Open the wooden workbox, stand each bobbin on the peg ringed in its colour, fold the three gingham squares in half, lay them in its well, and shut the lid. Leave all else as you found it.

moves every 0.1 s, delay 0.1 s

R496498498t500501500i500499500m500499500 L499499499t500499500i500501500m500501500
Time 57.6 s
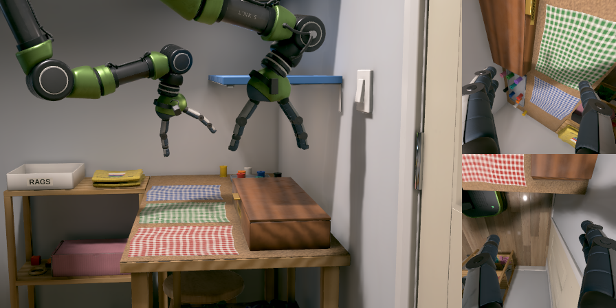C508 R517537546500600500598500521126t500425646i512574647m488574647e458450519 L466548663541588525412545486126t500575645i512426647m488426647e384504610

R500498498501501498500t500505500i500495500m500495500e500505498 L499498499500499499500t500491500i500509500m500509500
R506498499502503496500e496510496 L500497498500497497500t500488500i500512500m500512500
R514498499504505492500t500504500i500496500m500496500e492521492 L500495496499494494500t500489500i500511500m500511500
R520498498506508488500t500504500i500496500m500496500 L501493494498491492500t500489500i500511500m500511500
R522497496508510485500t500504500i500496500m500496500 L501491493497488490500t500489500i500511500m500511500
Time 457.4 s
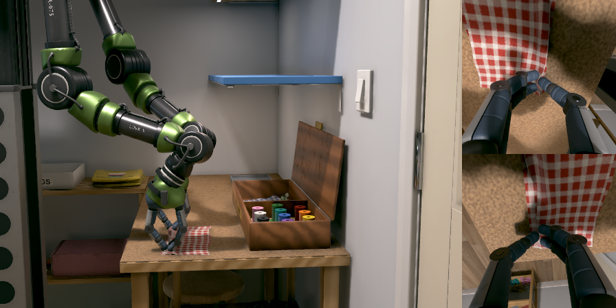C508 R460599573501600500600499504000t500492645i512507647m488508647e399509591 L458598619500600499400500496000t500507646i512492647m488491647e422496670

Rt500505500i500494499m500495500 L499502501i500507499m500506500
Rt500504500i500495499m500495500 Li500508499m500502499
Rt500506497i500494497m500495498 L498501501t500490496i500506497m500505497
R497502500t500516491i500486493m500487493 Lt500480490i500512493m500512494
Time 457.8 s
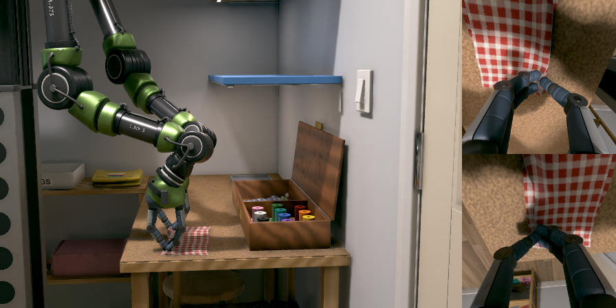C508 R460598573501600500600499504000t500496646i512504647m488504647e399509591 L458598619500600499400500496000t500509647i512495648m488493647e422496670

R498501500t500524485i500479489m500481490 Lt500472484i500519489m500519490
Rt500525484i500478488m500480489 L498501501t500473483i500521488m500519490
Lt500474484i500521489
R498500501
Ri500481489 L498501501
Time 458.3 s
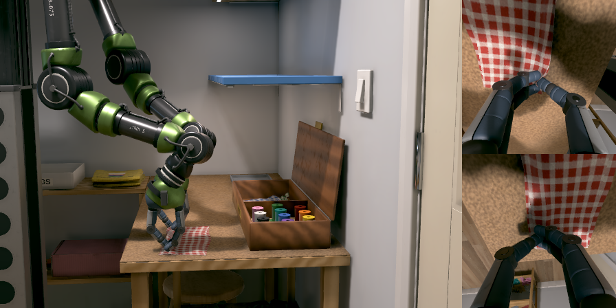C508 R459599573501600500600499504000t500500644i512500646m488502646e399509591 L458599619500600499400500496000t500505645i512494646m488495646e422496670

hold
hold
Rt500521486
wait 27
R500500500
hold
R502500501
R503500501
R505500501
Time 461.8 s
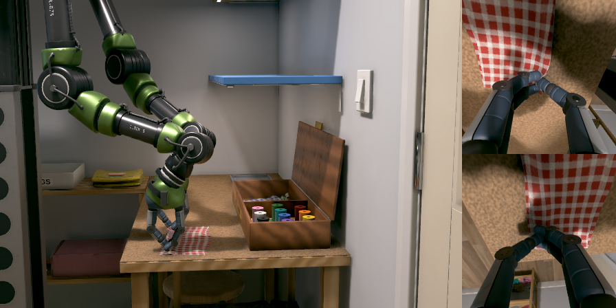C508 R460599573500600500600500504000t500500643i512500646m488501645e399509591 L458599619500600499400500496000t500505645i512494646m488495646e422496670

R506500500
R507500500
R506500501
R506500501
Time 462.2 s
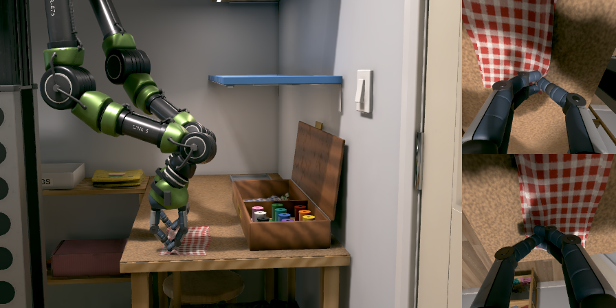C508 R462599573501600500600499504000t500500643i512500646m488501645e402509591 L458599619500600499400500496000t500505645i512494646m488495646e422496670

R505500501
R506500501
R506500501
R506500501
